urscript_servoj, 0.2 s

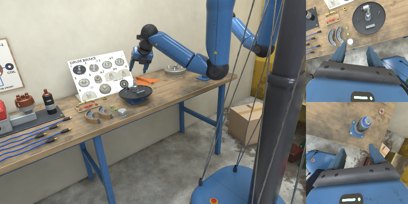R joints 14 -1 125 0 -98 137, 476 -314 257, 41 -10 -91, 42 -86 29, 70. L joints 30 -8 131 16 -92 128, 442 358 276, 57 2 -82, -36 -89 -28, 62. Torso joints 815. Base. Camera -453 875 569, 75 -50 -43, -58 -81 -8
servoj([0.2423, -0.0256, 2.1788, -0.0023, -1.7164, 2.3988]) # right
rq_move(65) # right
servoj([0.5312, -0.1411, 2.2938, 0.2751, -1.5981, 2.2311]) # left
rq_move(87) # left
set_torso([0.815])
set_base([0.000, 0.000, 0.0000])

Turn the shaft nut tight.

halt
